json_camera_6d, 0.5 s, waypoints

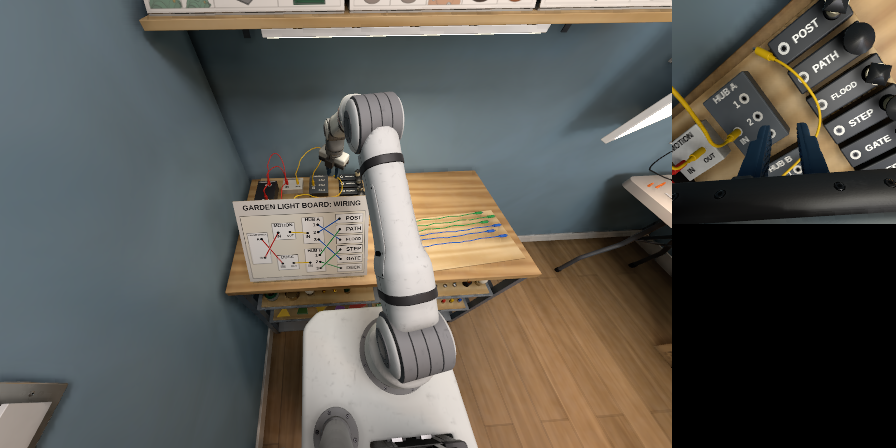R -13 -215 952, -5 47 88, 87 45 -19, 26. Base. Camera 772, 0 -59 -80
{"arm": {"position": [-0.013, -0.215, 0.952], "rotation": [0.482, -0.761, 0.433, 0.875, 0.447, -0.187], "gripper": 0.026}, "base": [0.000, 0.000, 0.000]}

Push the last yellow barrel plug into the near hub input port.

{"arm": {"position": [0.018, -0.232, 0.991], "rotation": [0.171, -0.920, 0.352, 0.984, 0.144, -0.102], "gripper": 0.026}, "base": [0.000, 0.000, 0.001]}
